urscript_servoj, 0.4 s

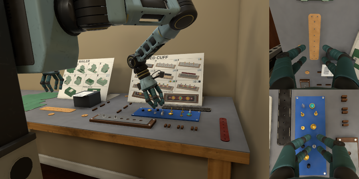R joints 96 50 -126 109 -108 82 67, 415 -313 56, -3 -42 -91, -100 6 0, 13, tips 19 -15 131, 19 14 131, -19 15 131, -19 -15 131. L joints 81 72 -92 122 -98 82 47, 398 272 125, 0 0 -100, 100 -6 0, 43, tips 19 29 131, 19 -29 131, -19 -29 131, -19 30 131. Torso joints 722. Base. Camera -368 -504 293, 91 35 -20, 35 -94 -6
servoj([1.6774, 0.8743, -2.1944, 1.9102, -1.8878, 1.4326, 1.1710]) # right
rq_move(224) # right
set_thumb([0.019, -0.015, 0.131]) # right
set_index([0.019, 0.014, 0.131]) # right
set_middle([-0.019, 0.015, 0.131]) # right
set_ring([-0.019, -0.015, 0.131]) # right
servoj([1.4150, 1.2516, -1.6123, 2.1246, -1.7155, 1.4290, 0.8257]) # left
rq_move(158) # left
set_thumb([0.019, 0.029, 0.131]) # left
set_index([0.019, -0.029, 0.131]) # left
set_middle([-0.019, -0.029, 0.131]) # left
set_ring([-0.019, 0.030, 0.131]) # left
set_torso([0.722])
set_base([0.000, 0.000, 0.0000])

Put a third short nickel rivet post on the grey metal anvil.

servoj([1.6691, 0.8693, -2.1966, 1.9055, -1.8952, 1.4258, 1.1765]) # right
rq_move(222) # right
set_index([0.019, 0.015, 0.131]) # right
rq_move(157) # left
set_thumb([0.019, 0.030, 0.131]) # left
set_index([0.019, -0.030, 0.131]) # left
set_middle([-0.019, -0.030, 0.131]) # left
